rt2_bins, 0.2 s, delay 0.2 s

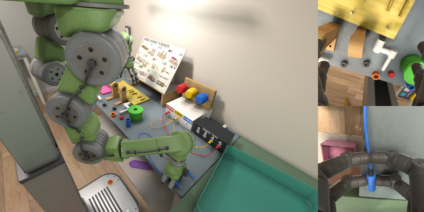R 256 -349 -1, 0 1 -100, 99 13 0, 0, tips 18 -5 128, 18 3 128, -18 11 128, -18 -11 128. L 448 303 187, 0 0 -100, 34 -94 0, 126, tips 18 74 147, 18 -74 147, -18 -74 147, -18 74 147. Base. Camera -60 -540 635, 59 58 -56, 74 -67 7

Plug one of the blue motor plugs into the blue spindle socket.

0 128 128 137 128 128 128 255 128 128 129 128 128 128 128 128 128 128 128 128 128 128 128 128 128 128 0 128 128 128 128 128 128 128 128 128 128 128 128 128 128 128
